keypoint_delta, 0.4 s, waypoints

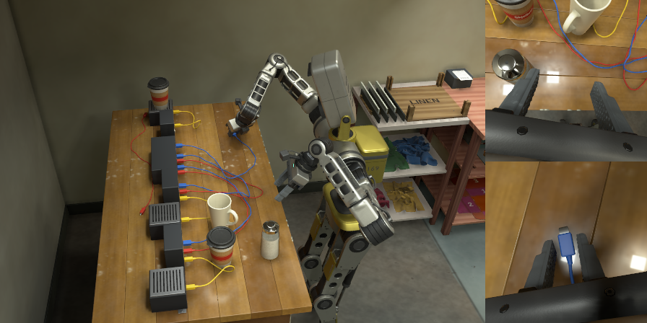R -37 1295 1866, -31 82 48, 84 0 55, 27. L 118 1110 1275, -57 82 1, 2 1 100, 64. Base. Camera 2411, 0 61 79, 100 0 0

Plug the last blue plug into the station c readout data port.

R500501500523500515478501486 L500500500500500496500500505
